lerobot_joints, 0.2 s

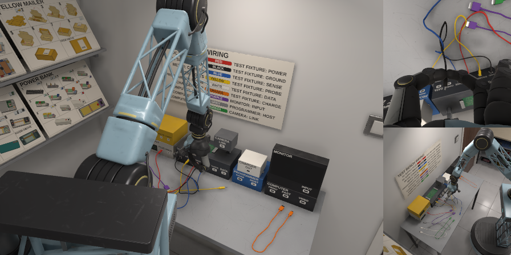R joints 13 45 1 117 10 13 -71, 636 -117 138, 9 3 -100, 66 75 8, 0, tips 0 -14 158, 30 119 162, 0 7 160, -30 126 155. Torso joints 677. Base. Camera -403 -237 975, 85 12 -52, 15 -99 2
{"j1.pos": 13.2, "j2.pos": 45.0, "j3.pos": 0.6, "j4.pos": 117.2, "j5.pos": 9.5, "j6.pos": 13.3, "j7.pos": -70.8, "grip.pos": 0, "thumb_x.pos": 0.0, "thumb_y.pos": -13.8, "thumb_z.pos": 157.6, "index_x.pos": 30.3, "index_y.pos": 119.0, "index_z.pos": 161.9, "middle_x.pos": 0.0, "middle_y.pos": 6.7, "middle_z.pos": 159.9, "ring_x.pos": -30.3, "ring_y.pos": 126.2, "ring_z.pos": 155.3, "t1.pos": 677.1, "forward.pos": 0.0, "left.pos": 0.0, "turn_left.pos": 0.0}

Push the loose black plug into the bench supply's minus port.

{"j1.pos": 7.2, "j2.pos": 45.9, "j3.pos": 1.1, "j4.pos": 114.3, "j5.pos": 6.7, "j6.pos": 14.9, "j7.pos": -70.7, "grip.pos": 0, "thumb_x.pos": 0.0, "thumb_y.pos": -8.1, "thumb_z.pos": 154.5, "index_x.pos": 30.3, "index_y.pos": 123.6, "index_z.pos": 157.6, "middle_x.pos": 0.0, "middle_y.pos": -2.3, "middle_z.pos": 154.8, "ring_x.pos": -30.3, "ring_y.pos": 126.3, "ring_z.pos": 155.2, "t1.pos": 677.0, "forward.pos": 0.0, "left.pos": 0.0, "turn_left.pos": 0.0}
